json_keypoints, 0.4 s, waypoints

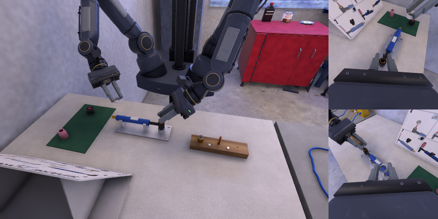R 484 -159 137, 52 64 -56, 78 -63 0, 25. L 504 27 89, 32 -74 -59, -92 -40 0, 22. Base. Camera 944 154 519, -73 -19 -65, -24 97 -2
{"right": {"points": [421.7, -236.1, 204.9, 465.9, -144.4, 137.3, 501.3, -173.0, 137.1]}, "left": {"points": [465.3, 116.1, 159.3, 484.6, 18.9, 88.5, 523.0, 35.4, 88.6]}, "base": [0.0, 0.0, 0.000]}

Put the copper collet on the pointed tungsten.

{"right": {"points": [421.7, -235.4, 204.8, 476.0, -151.8, 137.3, 491.6, -164.4, 137.2]}, "left": {"points": [457.4, 145.0, 179.2, 477.4, 47.9, 108.5, 515.7, 64.7, 108.6]}, "base": [0.1, -0.3, -0.001]}
